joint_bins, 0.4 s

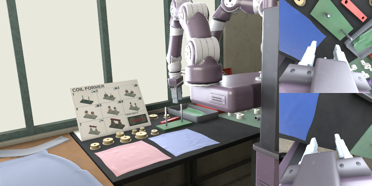R joints -28 7 54 99 -11 21 3, 332 -60 167, 2 -6 -100, 58 -81 6, 50. L joints -17 32 28 90 9 26 45, 460 47 173, 6 -9 -99, 59 -80 11, 50. Torso joints 785. Base. Camera -649 750 460, 90 -39 -18, -41 -91 -7

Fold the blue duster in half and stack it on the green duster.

124 135 124 129 162 122 57 136 139 112 135 154 103 123 181 135 128 128 128 128
